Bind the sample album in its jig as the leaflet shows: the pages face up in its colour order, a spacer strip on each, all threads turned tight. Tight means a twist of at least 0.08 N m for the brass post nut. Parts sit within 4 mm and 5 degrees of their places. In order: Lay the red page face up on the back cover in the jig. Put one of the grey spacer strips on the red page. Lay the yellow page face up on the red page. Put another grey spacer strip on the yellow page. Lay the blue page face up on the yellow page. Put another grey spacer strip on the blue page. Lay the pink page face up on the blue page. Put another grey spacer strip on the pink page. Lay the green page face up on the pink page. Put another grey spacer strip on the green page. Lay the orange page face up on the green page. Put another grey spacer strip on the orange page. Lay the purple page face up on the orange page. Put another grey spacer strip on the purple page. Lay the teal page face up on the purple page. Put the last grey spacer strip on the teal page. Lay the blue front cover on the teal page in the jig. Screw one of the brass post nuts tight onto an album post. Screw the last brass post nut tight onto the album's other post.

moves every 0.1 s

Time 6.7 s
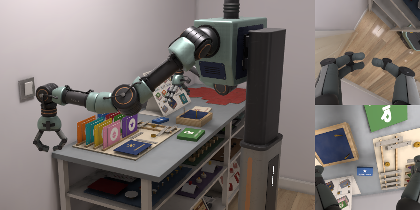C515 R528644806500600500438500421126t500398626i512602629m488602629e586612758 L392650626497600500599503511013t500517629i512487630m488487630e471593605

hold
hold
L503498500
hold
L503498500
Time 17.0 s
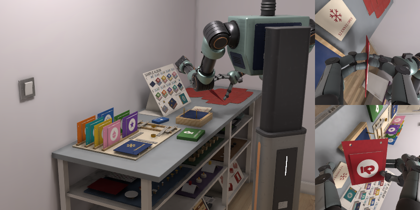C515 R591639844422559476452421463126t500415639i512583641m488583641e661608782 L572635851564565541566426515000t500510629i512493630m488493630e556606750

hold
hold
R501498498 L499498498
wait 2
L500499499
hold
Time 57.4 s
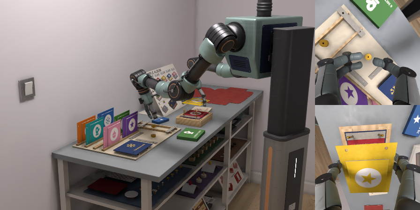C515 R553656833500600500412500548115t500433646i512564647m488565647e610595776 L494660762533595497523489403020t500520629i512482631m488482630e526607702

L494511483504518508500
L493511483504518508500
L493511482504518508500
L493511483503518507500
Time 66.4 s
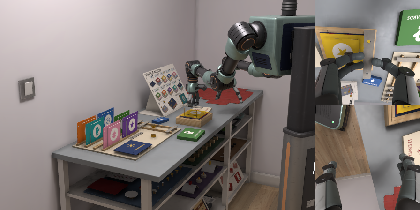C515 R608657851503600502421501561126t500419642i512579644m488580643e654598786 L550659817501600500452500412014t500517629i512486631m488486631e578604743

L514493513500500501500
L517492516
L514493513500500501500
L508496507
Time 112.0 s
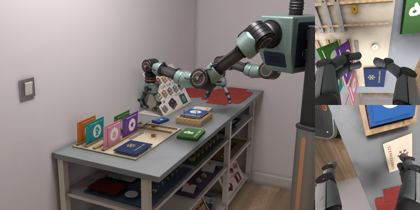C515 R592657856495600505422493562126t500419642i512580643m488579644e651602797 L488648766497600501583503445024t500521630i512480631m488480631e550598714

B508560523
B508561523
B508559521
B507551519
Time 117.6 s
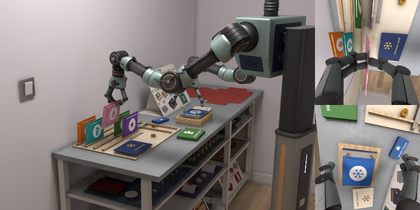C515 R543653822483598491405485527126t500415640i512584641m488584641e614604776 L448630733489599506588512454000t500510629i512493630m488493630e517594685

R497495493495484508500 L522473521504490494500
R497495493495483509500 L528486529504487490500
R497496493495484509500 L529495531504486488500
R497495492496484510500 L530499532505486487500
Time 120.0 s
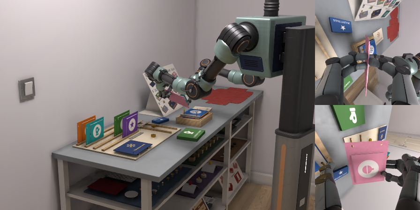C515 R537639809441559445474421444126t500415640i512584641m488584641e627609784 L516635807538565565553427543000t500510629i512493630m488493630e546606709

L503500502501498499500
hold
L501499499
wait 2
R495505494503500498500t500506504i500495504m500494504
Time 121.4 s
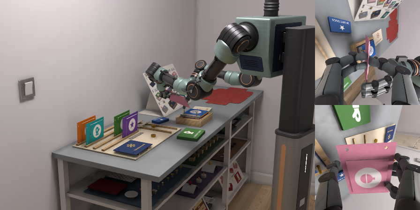C515 R532644804446568451467429438126t500425646i512569647m488570647e622608778 L516635807538565566552426543000t500510629i512493630m488493630e547606709

Rt500505500i500496500m500496500
R500499499t500505500i500496500m500496500
Rt500504500i500496500m500496500
Rt500499500i500501500m500499500
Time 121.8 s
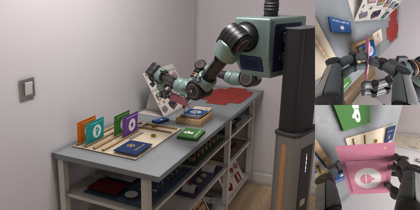C515 R532644804446569451466429438117t500430645i512564646m488565647e622608778 L516635807538565566552426543000t500510629i512493630m488493630e547606709

Rt500504502i500497501m500498501
Rt500509503i500493502m500495502
Rt500513503i500490502m500492502
hold
Rt500512502i500490501m500491501
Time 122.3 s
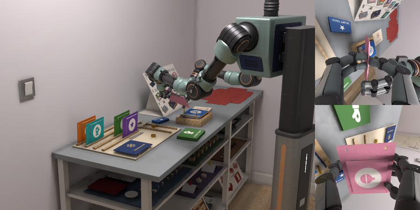C515 R532644804446569451466429438115t500432646i512564647m488564647e622608778 L516635807538565566552426543000t500510629i512493630m488493630e547606709

Lt500495498m500506496
hold
Lt500496498i500504498m500504497
L501498498t500499499i500501499m500501499
R502500501 Lt500501500i500499500m500499500
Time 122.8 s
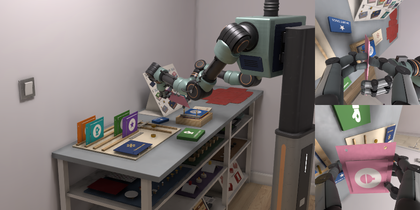C515 R532644804446569451466429438115t500432646i512563646m488564647e622608778 L516635807538565566552426543001t500510629i512493631m488493630e547607709

R506506507500503499500 L500498498t500502500i500498500m500498500
R510512513500506497500 L499497497t500503500i500497500m500496500
R511511514500510494500 L497492492t500505500i500494500m500493500
R510505511500514491500 L493487485t500507500i500491500m500491500
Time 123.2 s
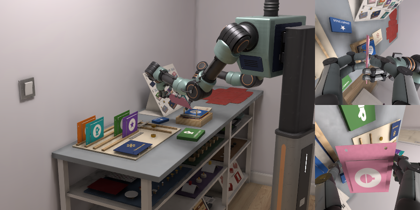C515 R535648809446572457456432442115t500432646i512563646m488564647e624609780 L515633805538565566552426543009t500514629i512488631m488488630e547607708

R509502509501516490500 L485486473498502502500t500506500i500492500
R508501508501516490500 L477490462496505505500m500495500
R508501508500516489500 L472498455494507507500
R508502508500516489500 L470505453492508508500
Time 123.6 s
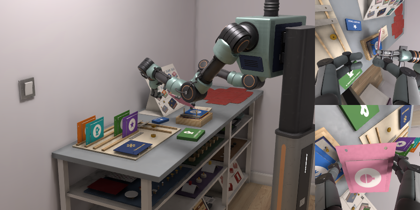C515 R538650813449580469434440455115t500432646i512563646m488564647e626611777 L505631789537572559560433544020t500519629i512482631m488482630e540607701

R508502509500516490500 L470508453492509509500
R509502510500517490500 L469508452492510509500
R509501510500517490500 L470508452492509509500
R509501509500516489500 L470508453492509509500
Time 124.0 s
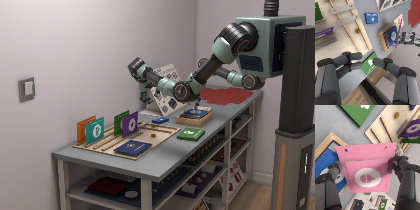C515 R541651817454586479419450471115t500432646i512563646m488564647e626612775 L493634772534581547572445542021t500519629i512482631m488481630e531606692

R509502509500516489500 L470509453491509510500
R508502509500516490500 L470509454492509510500
R508502510500516490500 L471509453492509509500
R508501510501516490500 L471508453492509509500
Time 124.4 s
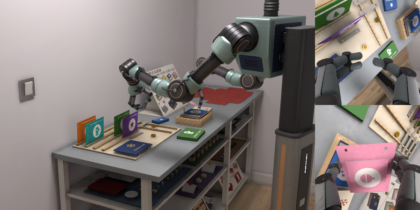C515 R545652822465593489407465494115t500432646i512563646m488564647e624611774 L479639749527591532585462536021t500519629i512482631m488481630e525603683

R509502510501516489500 L470508453491509510500
R509502510500516489500 L471509453491509510500
R508502510500516490500 L472509454492509509500
R508501510500516490500 L471509453492509509500
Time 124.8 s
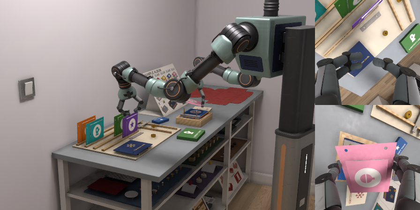C515 R549654827478598496404479517115t500432646i512563646m488564647e620608776 L465643730518597518593478528021t500519629i512482631m488481630e520601675

R509502510500516490500 L471509452492509510500
R508502510500516489500 L471508452492509510500
R509502510500516490500 L472508454492509509500
R508501509500514491500 L474507458492508509500
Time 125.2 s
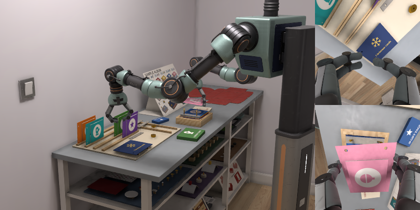C515 R551655830491600499407492536115t500432646i512563646m488564647e617604779 L454647712508599507598491518021t500519629i512482631m488481630e518598667

R507501508500511493500 L480506467494506507500
R505500505501508495500 L487503478496504505500
L494501489498502503500
R502499500500501499500
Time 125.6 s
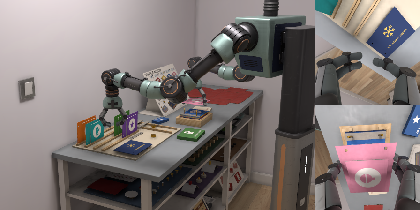C515 R553655833499600500412499547115t500432646i512563646m488564647e615602781 L447649702501600500599499512021t500519629i512482631m488481630e517597663

hold
L502498500
hold
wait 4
R502500500
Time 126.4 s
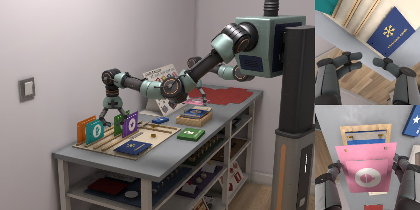C515 R553655833499600500412499547115t500432646i512563646m488564647e615601781 L447649701500600500599500512021t500519629i512482631m488481630e517597663

hold
R502499501
hold
hold
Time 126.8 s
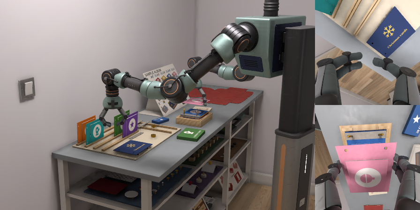C515 R553656833499600500412499547115t500432646i512563646m488564647e615601781 L447649702500600500599500512021t500519629i512482631m488481630e517597663

R499502493501501499500
R495505488502501498500
R494506485502501498500
R495505488502501498500
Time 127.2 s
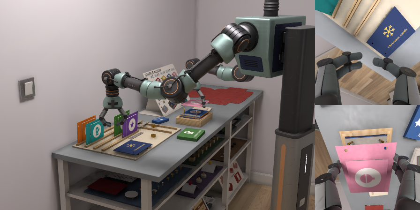C515 R551658829502600502413501548115t500432646i512563646m488564647e613601778 L447649701500600500599500512021t500519629i512482631m488481630e517597663

R498507492
R501509498
R502510500
R502510500
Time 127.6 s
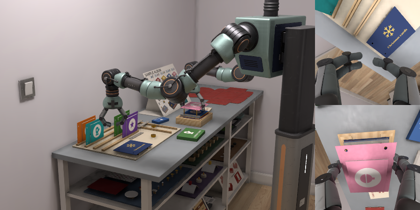C515 R551661828503600503413501549115t500432646i512563646m488564647e612601777 L447649702500600500599500512021t500519629i512482631m488481630e517597663

hold
hold
R501499500
hold
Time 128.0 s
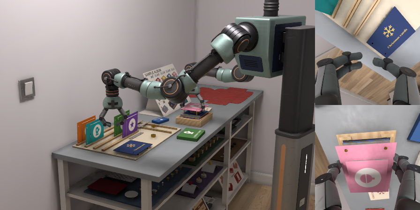C515 R550663828503600503413501549115t500432646i512563646m488564647e612601777 L447649702500600500599500512021t500519629i512482631m488481630e517597663

hold
R502505500
R502512500
R502515500500499500500
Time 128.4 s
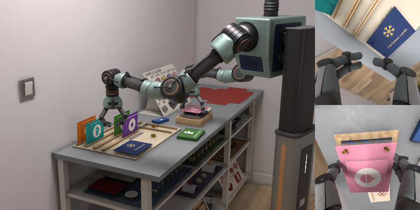C515 R551667828503600503413501549115t500432646i512563646m488564647e612601778 L447649702500600500599500512021t500519629i512482631m488481630e517597663

R502512501
R502507500
hold
hold
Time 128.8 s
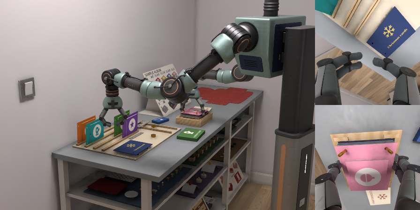C515 R551669828503600503412501548115t500432646i512563646m488564647e613601778 L447649702500600500599500512021t500519629i512482631m488481630e517597663

hold
Rt500506501i500495501m500496501
R501500500t500499500i500500501m500500501
Rt500499500i500502500m500502500
Rt500498500i500502500m500502500
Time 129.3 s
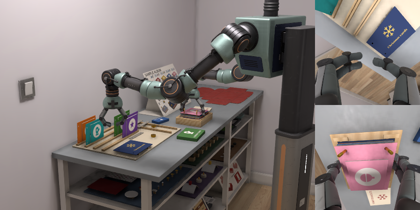C515 R550670828503600503412501548118t500430645i512565647m488565647e612601778 L447649702500600500599500512021t500519629i512482631m488481630e517597663

Rt500497500i500503500m500503500
Rt500494500i500509500m500508500
Rt500490497i500514497m500513497
hold
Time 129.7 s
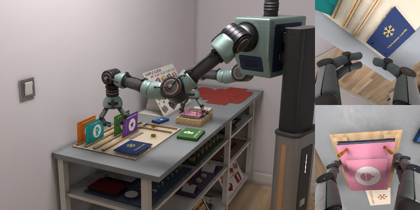C515 R550670828503600503412501548126t500423645i512575646m488574646e612601778 L447649702500600500599500512021t500519629i512482631m488481630e517597663

Rm500506497
R502499500i500502499m500502498
hold
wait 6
R501498500
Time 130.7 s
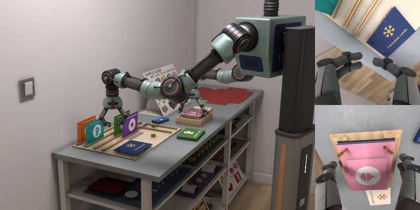C515 R551670828503600503412501548126t500418642i512580644m488580643e612601778 L447649702500600500599500512021t500519629i512482631m488481630e517597663

R502493500
R503485501
R506478504
R510474508
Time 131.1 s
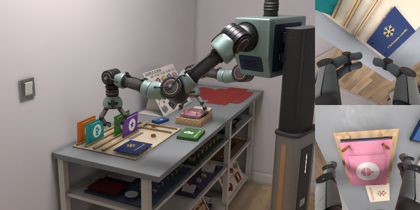C515 R551664829502600503412501548126t500418642i512580644m488580643e613602778 L447649702500600500599500512021t500519629i512482631m488481630e517597663

R512476510
R511481509
R507487505
R504494502
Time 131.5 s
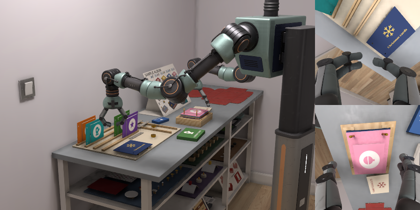C515 R555657832502600503412501548126t500418642i512580644m488580643e615602779 L447649702500600500599500512021t500519629i512482631m488481630e517597663

hold
hold
hold
B500500497
B500501488
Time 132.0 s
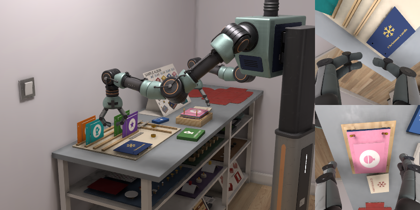C515 R555656832503600503412501548126t500418642i512580644m488580643e615602779 L447649702500600500599500512021t500519629i512482631m488481630e517597663

B500502474
B501503461
B501504449
B501505437
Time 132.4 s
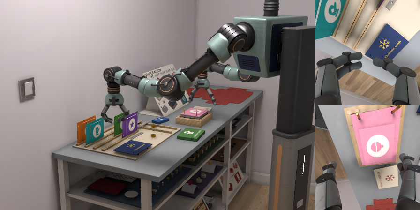C515 R566656838503600503417501555126t500418642i512580644m488580643e623602780 L447649716500600500600500504021t500519629i512482631m488481630e513597674

B501506429
B501506424
B501506421
B501506421
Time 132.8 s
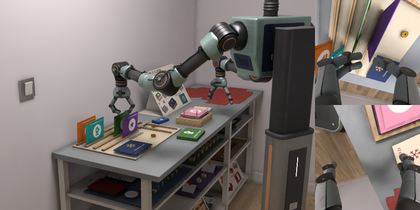C515 R598656848503600502432501573126t500418642i512580644m488580643e638602779 L455649757500600500598500481021t500519629i512482631m488481630e509597699

B501506423
B501506430
B501505437
B501504448
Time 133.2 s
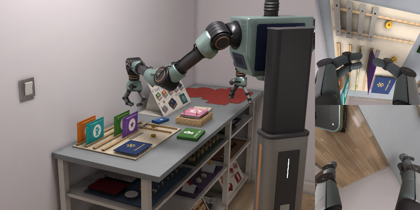C515 R625657850503600501446501584126t500418642i512580644m488580643e653602774 L467649788500600500593500463021t500519629i512482631m488481630e510597723

B500503460
B500502473
B500501487
hold
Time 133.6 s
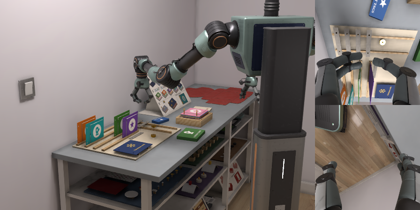C515 R641656849504600501456501590126t500418642i512580644m488580643e659602772 L477649805500600500588500453021t500519629i512482631m488481630e512597733

hold
B500500500
hold
hold
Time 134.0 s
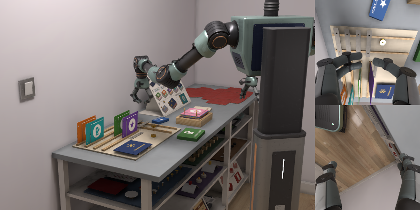C515 R641656849504600501456501590126t500418642i512580644m488580643e659602772 L477649805500600500588500453021t500519629i512482631m488481630e512597733

hold
L502510499
L502524498
L503537498
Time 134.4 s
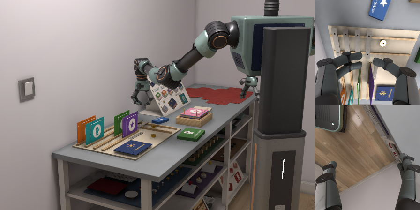C515 R641656849504600501456501590126t500418642i512580644m488580643e659602772 L477652805500600500588500453021t500519629i512482631m488481630e513598733

L503542498
L504538498
L502526498
L501512498
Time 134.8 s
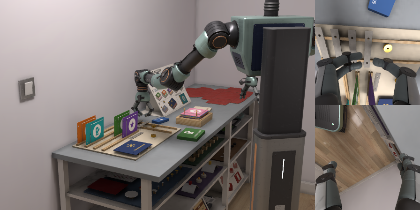C515 R641657850504600501456501590126t500418642i512580644m488580643e659602772 L478670804501600500588499453021t500519629i512482631m488481630e517600735

hold
hold
L502498499500500501500
hold
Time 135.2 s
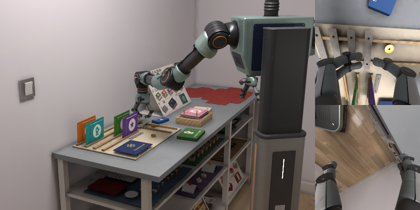C515 R641656849504600501456501590126t500418642i512580644m488580643e659602772 L478671804500600500588500453021t500519629i512482631m488481630e517601735

hold
hold
L500506499501500500500
L500514499501501499500
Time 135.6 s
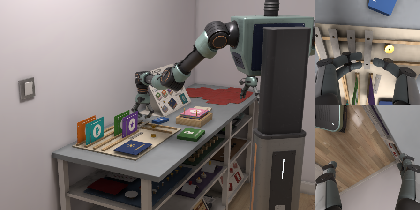C515 R641656849504600501456501590126t500418642i512580644m488580643e659602772 L478672804500600500588500453021t500519629i512482631m488481630e517601735

L501517499501501499500
L501515499
L501513498501500500500
L501511498
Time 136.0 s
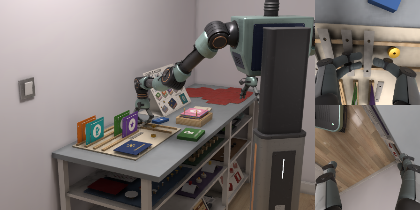C515 R641657850504600501456501590126t500418642i512580644m488580643e659602772 L478679804501600501588500452021t500519629i512482631m488481630e519600737

L501505499
hold
hold
hold
L502499499
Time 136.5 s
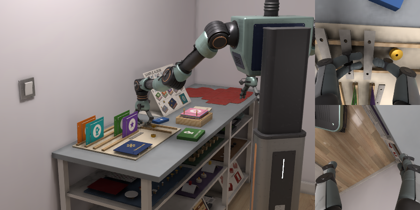C515 R641656849504600501456501590126t500418642i512580644m488580643e659602772 L478681804501600501588500452021t500519629i512482631m488481630e519600738

Lt500495500i500504500m500504500
Lt500494500i500505500m500505500
Li500505500m500505500
Lt500501500i500501500m500500499
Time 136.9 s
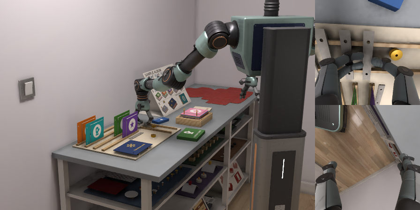C515 R641656849504600501456501590126t500418642i512580644m488580643e659602772 L478681804501600502588500452014t500516630i512485631m488485631e519600738

Lt500499498i500502498m500501498
Lt500498498m500501499
Li500502499m500502500
Lt500497499
hold
Lt500496498m500503499
Li500503499
L501498498
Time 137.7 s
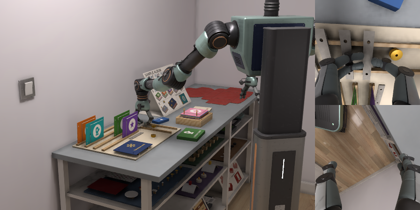C515 R641656849504600501456501590126t500418642i512580644m488580643e659602772 L478681804501600501588500452014t500516629i512485630m488485630e519600738

L501493499
L501486499
L501476499
L504470499500502500500
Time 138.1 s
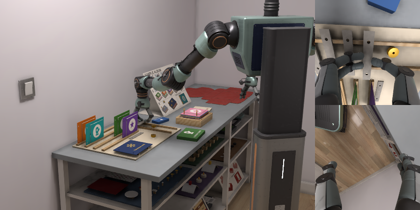C515 R641657850504600501456501590126t500418642i512580644m488580643e659602772 L478676804501600501588500452014t500516629i512485631m488485630e518601736

L515473502500508500500
L527483505500514500500
L533489507500518500500
L534492508500519500500
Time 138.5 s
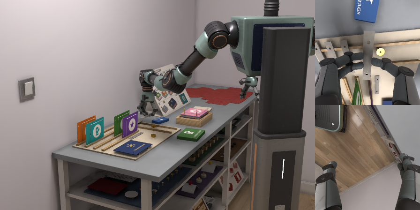C515 R641656849504600501456501590126t500418642i512580644m488580643e659602772 L487668806501600501578500438014t500516629i512485631m488485630e520604733

L534492508500519500500
L534493507500519500500
L535493508500520500500
L534493508500519501500
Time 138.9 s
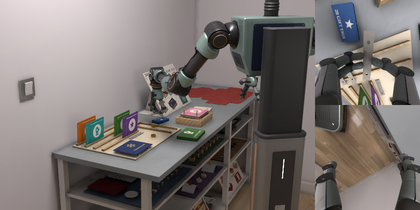C515 R641656849504600501456501590126t500418642i512580644m488580643e659602772 L501666809501600501558500418014t500516629i512485631m488485630e526608733

L534493508499519501500
L534493507499519500500
L534493508500519500500
L534493508500519500500
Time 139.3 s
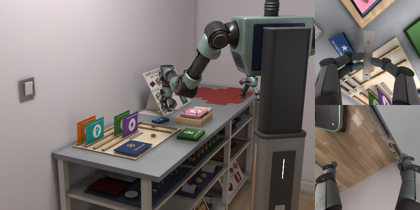C515 R641657849504600501456501590126t500418642i512580644m488580643e659602772 L514663813501600501534500406014t500516629i512485631m488485630e535611736

L535493507500519500500
L534492507500519500500
L533493507500519500500
L533493508500519500500
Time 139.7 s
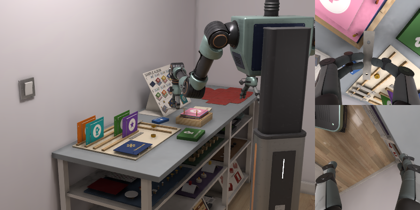C515 R641656849504600501456501590126t500418642i512580644m488580643e659602772 L527661816501600500510500400014t500516629i512485631m488485630e544613739

L533493508500519500500
L534493508500519500500
L533493507500519501500
L533493507500519501500
